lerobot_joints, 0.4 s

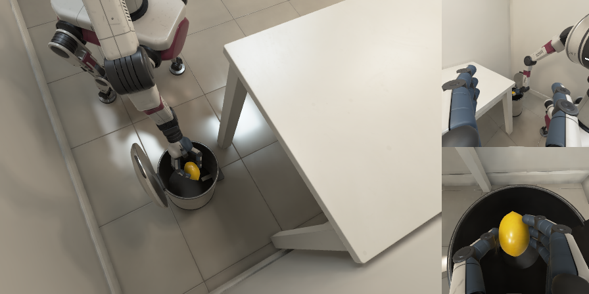R joints 68 40 47 64 -7 52 75, 491 -510 351, 54 -46 -70, -65 -76 0, 47, tips 0 -36 145, 23 20 145, 0 29 147, -23 27 147. L joints 130 67 67 111 4 -54 -14, 546 126 996, -11 -99 -9, -99 12 -7, 126, tips 0 76 145, 23 -74 147, 0 -74 147, -23 -74 147. Torso joints 74. Camera 619 -770 1371, -4 36 -93, 95 30 7
{"right_j1.pos": 68.3, "right_j2.pos": 40.2, "right_j3.pos": 46.8, "right_j4.pos": 63.8, "right_j5.pos": -7.4, "right_j6.pos": 52.0, "right_j7.pos": 75.4, "right_grip.pos": 38, "right_thumb_x.pos": 0.0, "right_thumb_y.pos": -36.1, "right_thumb_z.pos": 144.9, "right_index_x.pos": 23.0, "right_index_y.pos": 20.4, "right_index_z.pos": 145.2, "right_middle_x.pos": 0.0, "right_middle_y.pos": 29.1, "right_middle_z.pos": 146.9, "right_ring_x.pos": -23.0, "right_ring_y.pos": 26.9, "right_ring_z.pos": 146.7, "left_j1.pos": 130.4, "left_j2.pos": 66.6, "left_j3.pos": 67.2, "left_j4.pos": 110.6, "left_j5.pos": 3.8, "left_j6.pos": -53.6, "left_j7.pos": -14.0, "left_grip.pos": 100, "left_thumb_x.pos": 0.0, "left_thumb_y.pos": 75.7, "left_thumb_z.pos": 144.9, "left_index_x.pos": 23.0, "left_index_y.pos": -74.1, "left_index_z.pos": 146.5, "left_middle_x.pos": 0.0, "left_middle_y.pos": -74.1, "left_middle_z.pos": 146.5, "left_ring_x.pos": -23.0, "left_ring_y.pos": -74.1, "left_ring_z.pos": 146.5, "t1.pos": 73.7}

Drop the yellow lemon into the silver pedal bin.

{"right_j1.pos": 68.8, "right_j2.pos": 40.8, "right_j3.pos": 46.7, "right_j4.pos": 65.0, "right_j5.pos": -7.4, "right_j6.pos": 52.4, "right_j7.pos": 75.1, "right_grip.pos": 37, "right_thumb_x.pos": 0.0, "right_thumb_y.pos": -37.1, "right_thumb_z.pos": 144.9, "right_index_x.pos": 23.0, "right_index_y.pos": 21.4, "right_index_z.pos": 145.2, "right_middle_x.pos": 0.0, "right_middle_y.pos": 30.2, "right_middle_z.pos": 146.9, "right_ring_x.pos": -23.0, "right_ring_y.pos": 27.9, "right_ring_z.pos": 146.7, "left_j1.pos": 130.4, "left_j2.pos": 66.6, "left_j3.pos": 67.2, "left_j4.pos": 110.6, "left_j5.pos": 3.8, "left_j6.pos": -53.6, "left_j7.pos": -14.0, "left_grip.pos": 100, "left_thumb_x.pos": 0.0, "left_thumb_y.pos": 75.7, "left_thumb_z.pos": 144.9, "left_index_x.pos": 23.0, "left_index_y.pos": -74.1, "left_index_z.pos": 146.5, "left_middle_x.pos": 0.0, "left_middle_y.pos": -74.1, "left_middle_z.pos": 146.5, "left_ring_x.pos": -23.0, "left_ring_y.pos": -74.1, "left_ring_z.pos": 146.5, "t1.pos": 73.7}
